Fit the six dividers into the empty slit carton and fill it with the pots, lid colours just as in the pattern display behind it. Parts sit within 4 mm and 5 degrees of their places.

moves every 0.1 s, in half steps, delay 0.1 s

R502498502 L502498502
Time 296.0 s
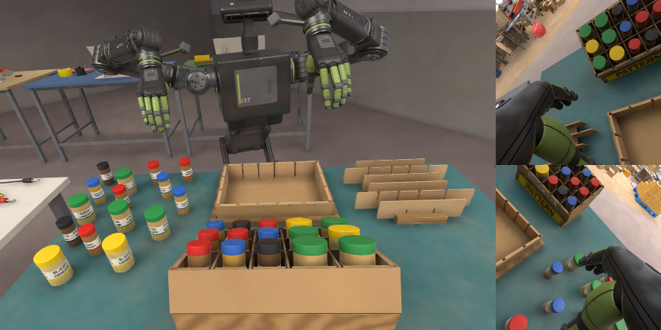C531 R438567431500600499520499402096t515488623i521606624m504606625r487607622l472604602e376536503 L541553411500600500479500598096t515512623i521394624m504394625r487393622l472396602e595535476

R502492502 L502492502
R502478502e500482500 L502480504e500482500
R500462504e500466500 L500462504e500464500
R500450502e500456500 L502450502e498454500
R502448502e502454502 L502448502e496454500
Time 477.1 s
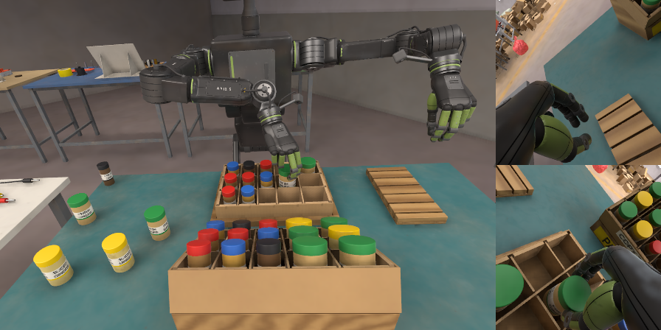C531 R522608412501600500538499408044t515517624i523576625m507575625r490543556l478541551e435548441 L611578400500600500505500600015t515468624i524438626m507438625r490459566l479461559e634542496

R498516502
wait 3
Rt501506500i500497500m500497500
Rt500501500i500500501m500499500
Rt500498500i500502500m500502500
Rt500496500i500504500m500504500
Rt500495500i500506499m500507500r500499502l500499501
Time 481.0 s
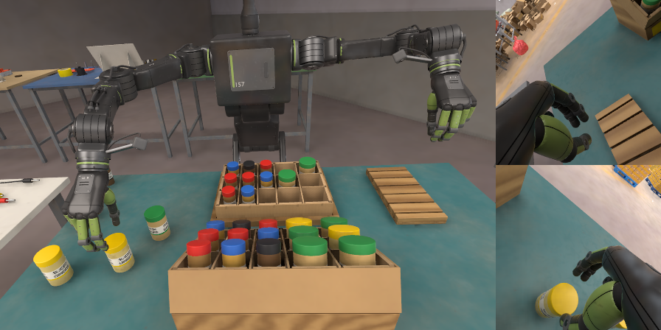C531 R418601355500600500495500400056t515511624i524582626m507582626r490541566l479539559e401548454 L611578400500600500505500600015t515468624i524438626m507438625r490459566l479461559e634541497

hold
hold
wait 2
R500498504
hold
R500498502
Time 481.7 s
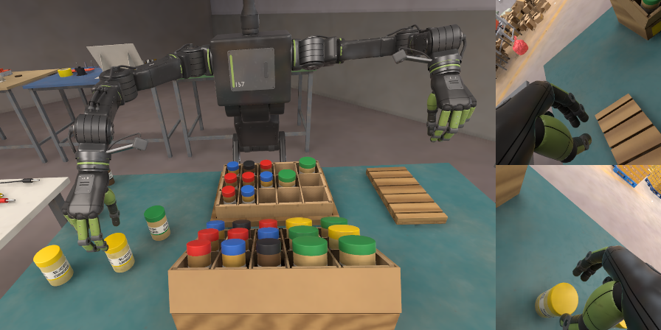C531 R418601355500600500495500400056t515511624i524582626m507582626r490541566l479539559e401548454 L611578400500600500505500600015t515468624i524438626m507438625r490459566l479461559e634541497

hold
hold
R500516504t500499500i500501500m500501500
R500534506
R500540506
R498530504
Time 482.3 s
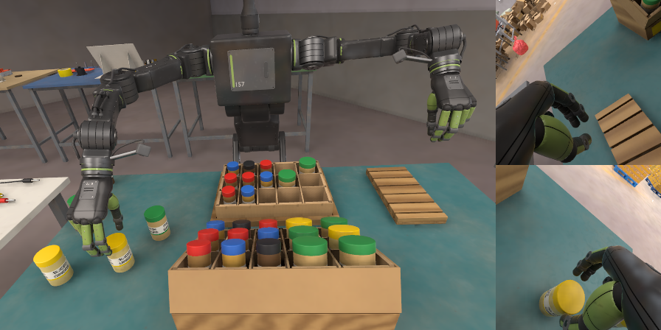C531 R419607356500600500495500400057t515511624i524583626m507583625r490541566l479539559e402550454 L611578400500600500505500600015t515468624i524438626m507438625r490459566l479461559e634541497

R498518504
hold
hold
hold
Rt500505500i500495500m500495500
hold
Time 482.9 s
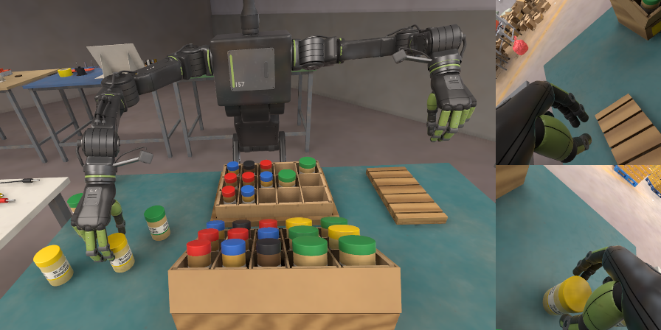C531 R418609356500600500495500400056t515511624i524582626m507582626r490541566l479539559e402552454 L611578400500600500505500600015t515468624i524438626m507438625r490459566l479461559e634541497

Rt500505500i500495500m500495500
Rt500504500i500495500m500495500
Rt500504500i500495500m500494500
Rt500499500i500499500m500494500
Rt501503499i500498499m500499499
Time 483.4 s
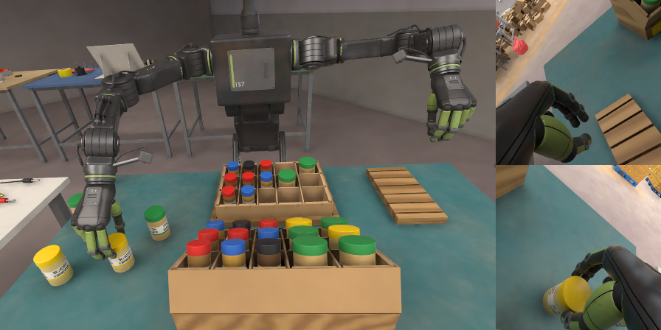C531 R418609356500600500495500400045t515515624i524576626m507575626r490541566l479539559e402552454 L611578400500600500505500600015t515468624i524438626m507438625r490459566l479461559e634541497

Rt501509499i500497499m500498499r500500498l500500498
Rt501514498i499495499m499497498r500500497l501500497
hold
R500480502i499493500m500494499r500500497l501501497
R500446502i500493499r500500497
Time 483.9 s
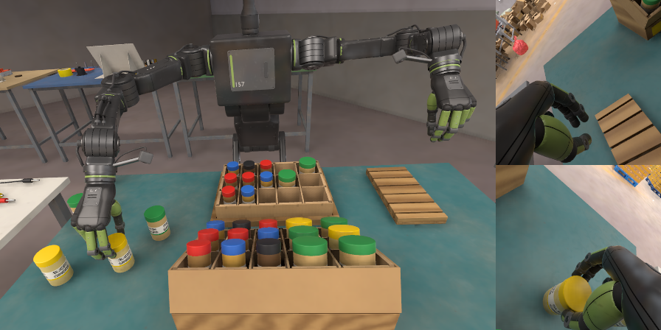C531 R419607356500600500495500400044t515517624i523575626m506576625r490541562l479540556e401551454 L611578400500600500505500600015t515468624i524438626m507438625r490459566l479461559e634541497

R508410506500498500500t500511499l500500498
R524388514500494500500r500500497l500500498e494446504
R548390523500490500500e494446508
R575410537500486500500r500501497l500501498e496454506
R599442548502482500500e498472506
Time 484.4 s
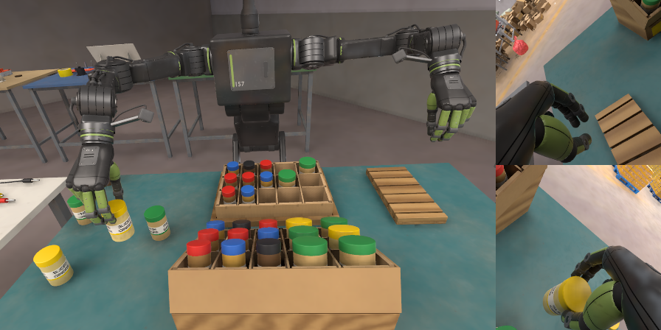C531 R432582362500600500503500400043t514516624i524575625m507575625r490541558l479540553e399539456 L611578400500600500505500600015t515468624i524438626m507438625r490459566l479461559e634541497

R611466552500480500500e502480502
R617488554500478498500t501512498r499501498l500501499e510488494
R619496556502476498500e516492490
R619496556502476500500e524496484
R617498556500478500500e530492482
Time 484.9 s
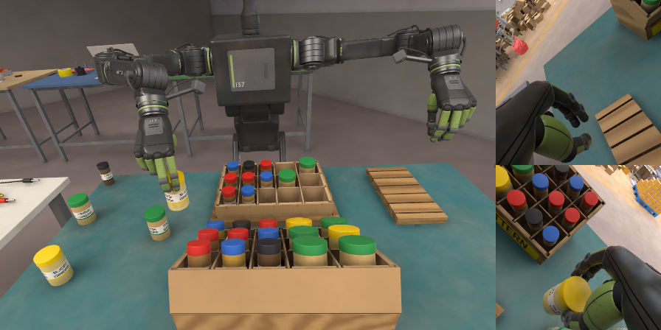C531 R464579376499600500524500403043t515516624i524575625m507575626r490542556l478541551e402535455 L611578400500600500505500600015t515468624i524438626m507438625r490459566l479461559e634541497

R617500558500478498500e534494479
R617496558500478498500e546494473
R617496556500478498500e550494473
R617498556500476500500e560494471
R617496556500476500500e568492471
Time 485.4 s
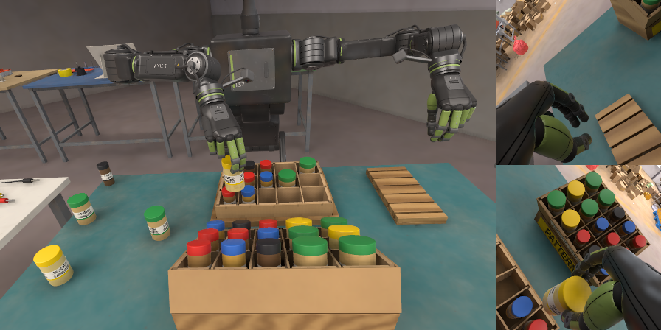C531 R496580391499600500544500410043t515516624i524575625m507575626r490542556l478541551e414533448 L611578400500600500505500600015t515468624i524438626m507438625r490459566l479461559e634541497

R617496556500478498500e574492473
R617496558500478498500e580494475
R617496558500478498500e582496479
R613496554500478500500e586498483
R607498550500480500500e588502487
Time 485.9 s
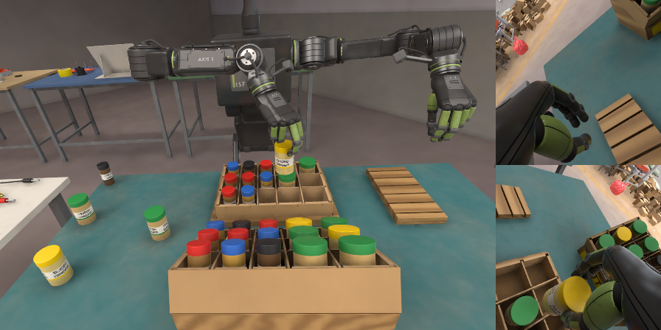C531 R528579406499600500561500421043t515516624i524575625m507575626r490542556l478541551e435532442 L611578400500600500505500600015t515468624i524438626m507438625r490459566l479461559e634541497

R585510543500484498500e570510491
R554530529500488498500e546514495
R524548516e526526496
R506556508e510532496
R500544504
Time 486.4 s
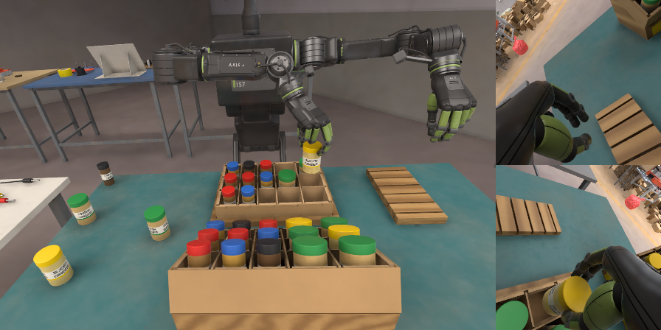C531 R539589411500600500567500426043t515516624i524575625m507575626r490542556l478541551e446537440 L611578400500600500505500600015t515468624i524438626m507438625r490459566l479461559e634541497

R498522502
hold
hold
hold
R496522502498500500500
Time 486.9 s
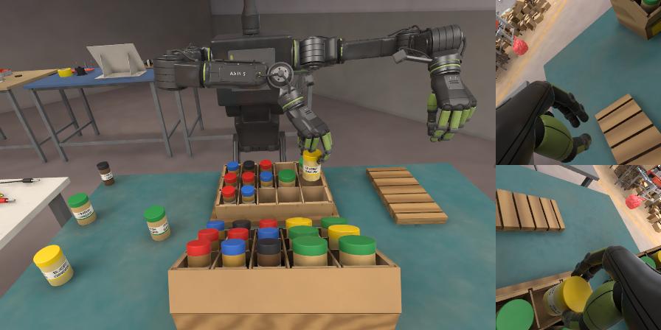C531 R539592411500600500567500426043t515516624i524575625m507575626r490542556l478541551e446538440 L611578400500600500505500600015t515468624i524438626m507438625r490459566l479461559e634541497

R496548504498500502500
R498562504498500502500
R498560502t502512498i499494499r500501500
R498548502
R498534502
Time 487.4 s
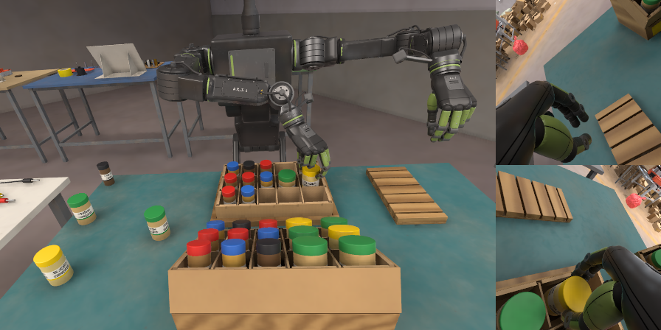C531 R539608411499600499567500426043t515516624i524575625m507575626r490543556l478541551e447547440 L611578400500600500505500600015t515468624i524438626m507438625r490459566l479461559e634541497

R498516502
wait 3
R498502502t500506500i499497500m500497500
Rt500501500i500500501m500500501
Rt500498500i500502500m500502500
Rt500496500i500504500m500504500
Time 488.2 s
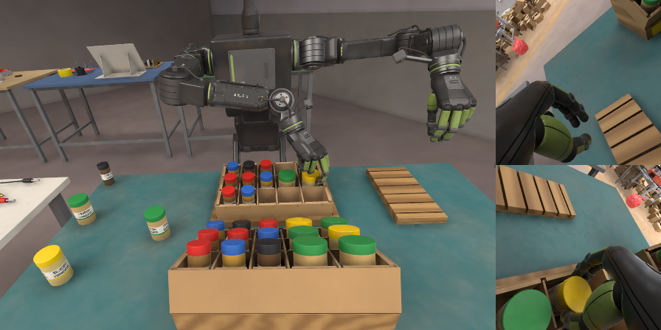C531 R539609411499600499567500425046t515515624i524576626m507576626r490543556l478541551e447548440 L611578400500600500505500600015t515468624i524438626m507438625r490459566l479461559e634541497

Rt500496500i500504499m500504499
Ri500504500m500505500
Rt500499500r500498504l500499504
Rt500501500r500499504l500499503
R498480502t500501500r500499507l501497504e504482498
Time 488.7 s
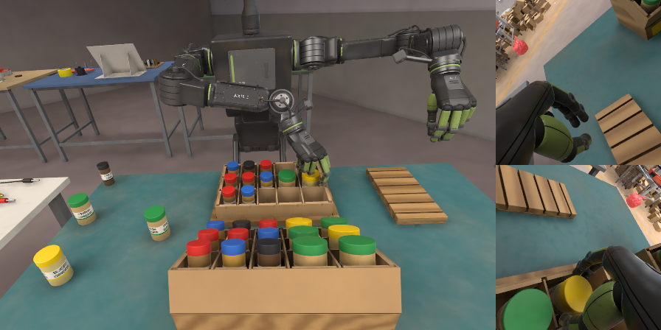C531 R539609411499600499567500425054t515512624i524581625m507582626r490541560l478540554e447549440 L611578400500600500505500600015t515468624i524438626m507438625r490459566l479461559e634541497

R498452502r500499505l501499504
R490440502r500499505l501499504
R478452500r500500502
R452470499500502500500r500500502l500500502
R418484495500504500500r500500501
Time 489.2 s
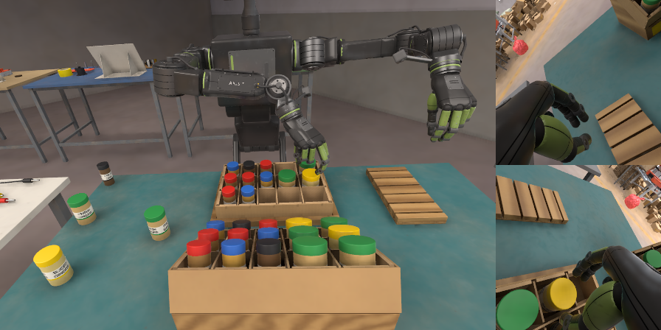C531 R534599411499600498566499425054t515512624i524581625m507582626r490540565l479539559e441542440 L611578400500600500505500600015t515468624i524438626m507438625r490459566l479461559e634541497

R390494492502506500500e406492514
R374496492502506500500e394490524
R368498492500506500500e391494534
R366500494500504500500e387500546
R368496492502504500500e393498554
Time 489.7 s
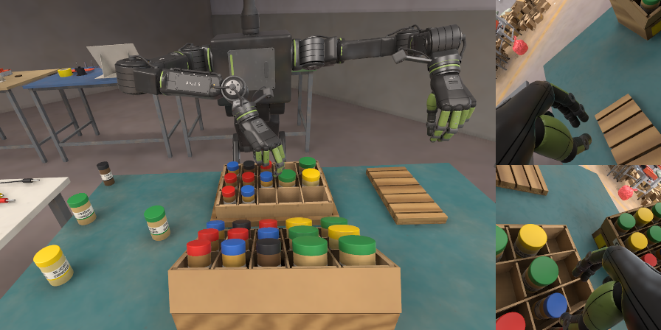C531 R497598408500600498562499422054t515512624i524581625m507582626r490540566l479539560e412540448 L611578400500600500505500600015t515468624i524438626m507438625r490459566l479461559e634541497

R368498492502506500500e403500560
R368498492502506500500
R366500492502506500500
R366498490500506500500
R368498492500506502500e437502573
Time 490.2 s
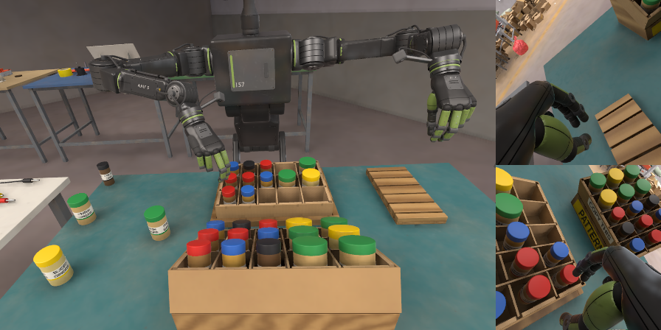C531 R462598405500600499557499418054t515512624i524581625m507582626r490540566l479539560e387542467 L611578400500600500505500600015t515468624i524438626m507438625r490459566l479461559e634541497

R368500492500506500500e445502573
R368498492502506500500e453502571
R366498490502506500500
R366500492500506500500
R368498492500506500500
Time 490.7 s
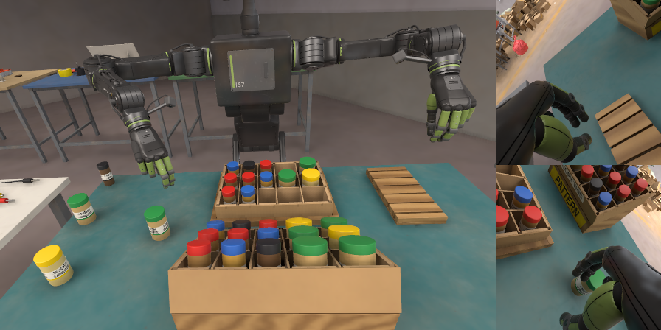C531 R426598403500600499553499415054t515512624i524581625m507582626r490540566l479539560e375543486 L611578400500600500505500600015t515468624i524438626m507438625r490459566l479461559e634541497

R368498492500506502500
R368498490500506502500
R368498490500506500500e494498522
R370502492500506500500
R372502492500506500500
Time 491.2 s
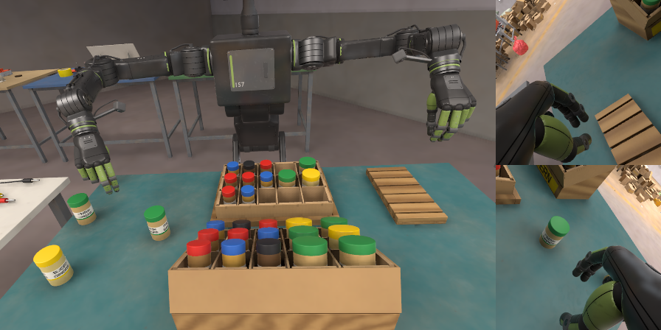C531 R390598400500600500548500412054t515512624i524581625m507582626r490540566l479539560e372544494 L611578400500600500505500600015t515468624i524438626m507438625r490459566l479461559e634541497

R390508494
R418512495500504502500
R452512499
R480506500
hold
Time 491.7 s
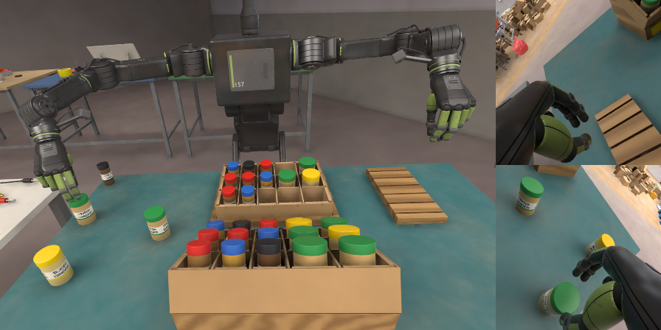C531 R375601399500600500546500411054t515512624i524581625m507582626r490540566l479539560e372547493 L611578400500600500505500600015t515468624i524438626m507438625r490459566l479461559e634541497

hold
hold
hold
R500516500t500498500i500502500m500502499
R500534498
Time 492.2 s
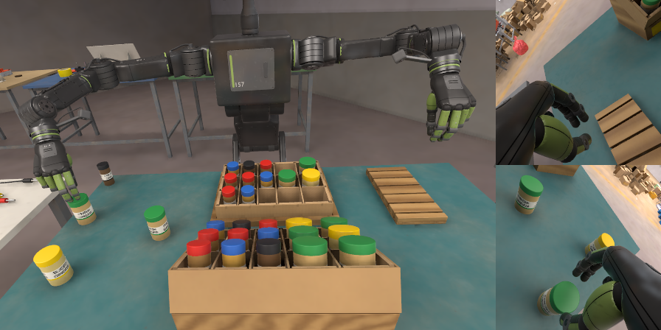C531 R375602398500600500545500411055t515512624i524581625m507582626r490540566l479539560e372547492 L611578400500600500505500600015t515468624i524438626m507438625r490459566l479461559e634541497

R500540498i500502500
R500534500
R500520502
hold
hold
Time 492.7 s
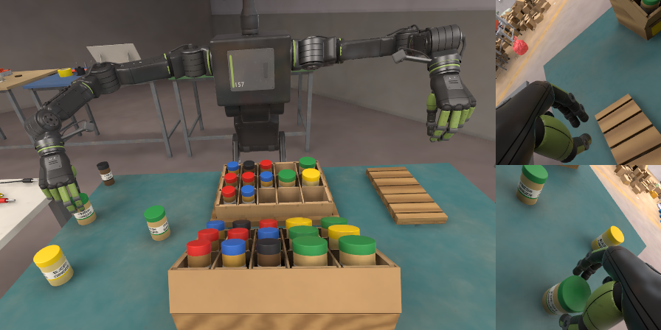C531 R375610398500600500545500411058t515510624i524583625m507584625r490540566l479539560e373549491 L611578400500600500505500600015t515468624i524438626m507438625r490459566l479461559e634541497

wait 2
Rt500506500i500495500m500495500
hold
Ri500495500
Rt500504500i500495500m500495500
Rt500504500i500495500
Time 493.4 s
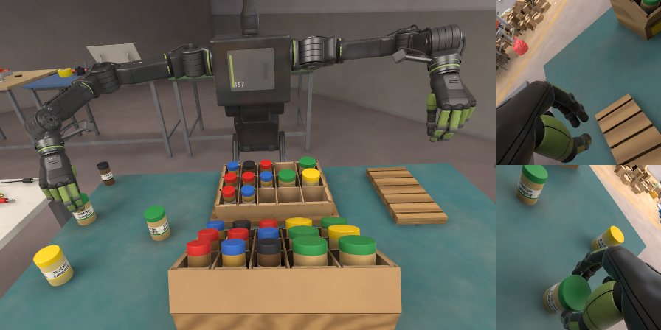C531 R375610398500600500545500411046t515516624i524577626m507577625r490540566l479539560e373549491 L611578400500600500505500600015t515468624i524438626m507438625r490459566l479461559e634541497

Rt500499500i500499500m500496500
Rt500501500i500499500m499500500
Rt500506500i499497500m500499500r500500499l500500499
Rt501511499i499495499m500497499r500500497l501500497
Rt501513498i499494499m500495499
R500492502t501511498r500500497l501501497
R502464502t501512498i500492499m500494499r500500497l501501497
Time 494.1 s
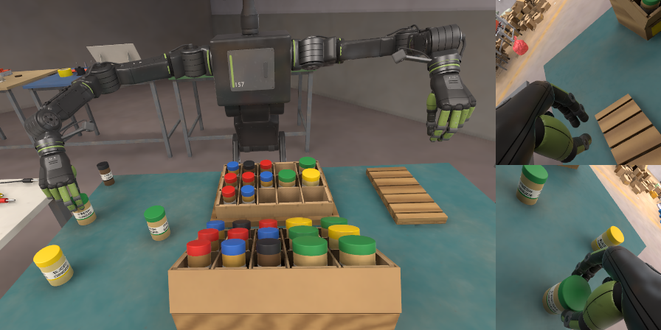C531 R375609398500600500545500411044t515517624i524576626m506576625r490540563l479539557e373549491 L611578400500600500505500600015t515468624i524438626m507438625r490459566l479461559e634541497

R508432502
R526406502500498500500r500500497l500500498e498468506 Le500500502
R550396499e500462504
R582412499500496500500r500501497l500500498
R608442498500494500500
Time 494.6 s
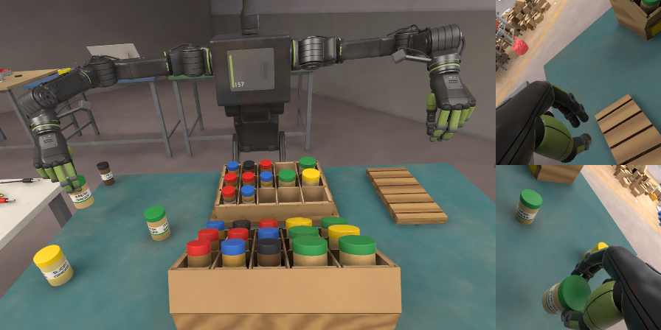C531 R382589398500600500546500411044t515517624i524576626m507575625r490540560l479540554e372542493 L611578400500600500505500600015t515468624i524438626m507438625r490459566l479461559e634541497

R622468498500494500500
R626486498500494500500r500501498l500501499
R628496500500492498500
R628498502500492498500e517486464
R628496500500494500500r499501499l500501499e525482452
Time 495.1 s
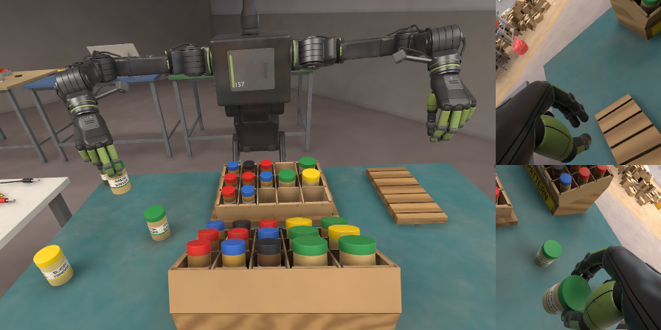C531 R416584397500600500552500415044t515517624i525576626m507575625r490542557l478541552e375540486 L611578400500600500505500600015t515468624i524438626m507438625r490459566l479461559e634541497

R628496500500494500500e529486448
R628498500500492498500e535486443
R628498500500492498500e543486437
R628496500498494500500e551482435
R628496500498494500500e559484433
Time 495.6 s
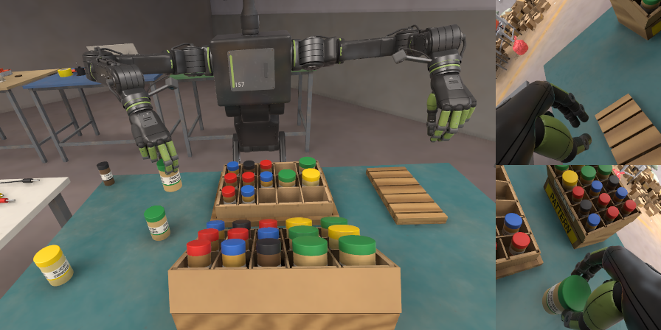C531 R454584396500600500558500418044t515517624i525576626m507575625r490542556l478542551e386535469 L611578400500600500505500600015t515468624i524438626m507438625r490459566l479461559e634541497

R626498500500494500500e567486433
R626498500500494498500e575486435
R626498500498494498500e581488439
R624496500498494500500e587490443
R624498500500492500500e595492446
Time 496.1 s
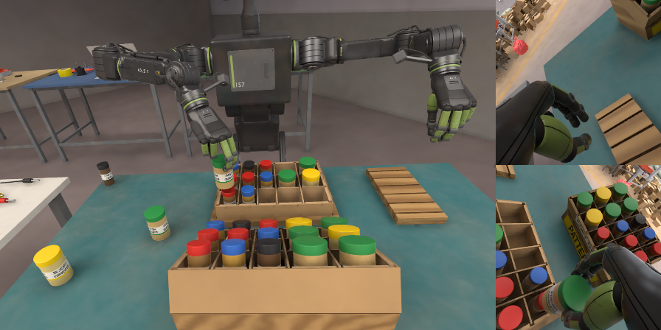C531 R489584396499600500562500422044t515517624i525576626m507575625r490542556l478542551e407532452 L611578400500600500505500600015t515468624i524438626m507438625r490459566l479461559e634541497

R624500500500494498500e601494452
R620510500498494498500
R610520500498494500500
R578534501
R544538501498498498500
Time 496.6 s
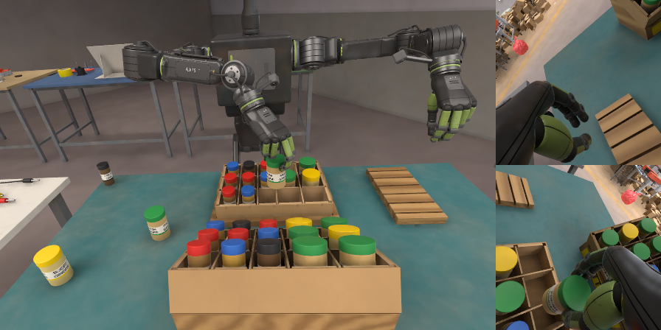C531 R518588395499600501567501425044t515517624i525576626m507575625r490542556l478542551e432534442 L611578400500600500505500600015t515468624i524438626m507438625r490459566l479461559e634541497

R514524502
R500508502t502512499i498493499
hold
hold
R498520502
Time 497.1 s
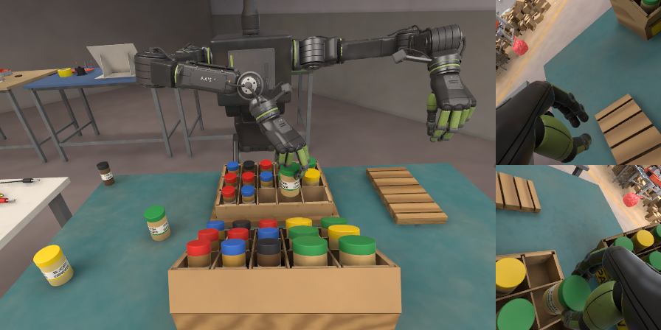C531 R521592395500600500567500426044t516517625i524576626m507575625r490542556l478542551e434536442 L611578400500600500505500600015t515468624i524438626m507438625r490459566l479461559e634541497

R496544502500500502500e504518498
R494560504e508526496
R496556502498500500500e508530496
R498546502e510526496
R498532502
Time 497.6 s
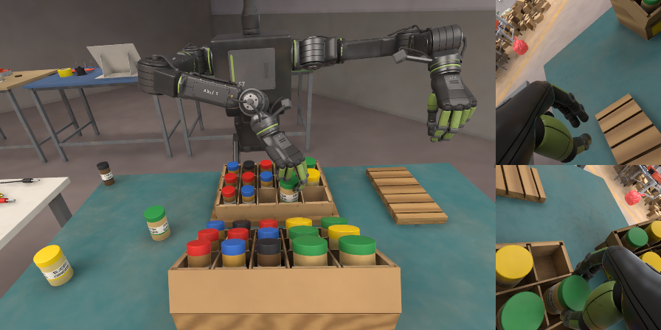C531 R521607395499600500567500426044t516517625i523576626m506575625r490542556l478542551e435542441 L611578400500600500505500600015t515468624i524438626m507438625r490459566l479461559e634541497

R498514502
R498504502
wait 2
Rt500506499i500496499m500498499
Rt500499500i500499500m500499500
Rt500498500i500502500m500502500
Rt500496500i500504500m500504500
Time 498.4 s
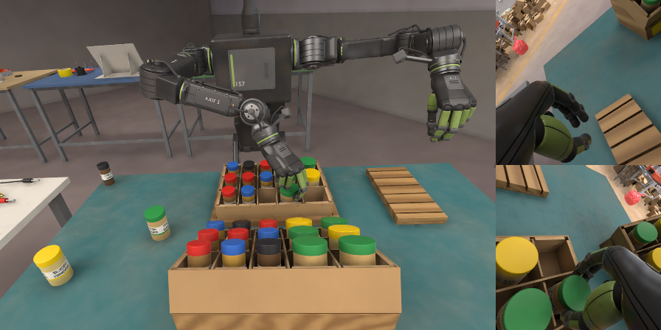C531 R521609395499600499567500426046t516515625i524576625m506576625r490542556l478542551e435544441 L611578400500600500505500600015t515468624i524438626m507438625r490459566l479461559e634541497

Rt500496500i500505500m500505500
hold
Rt500499500r500498503l500499501
Rm500501500r500498506l501498505
R496484502r500499505l500498504
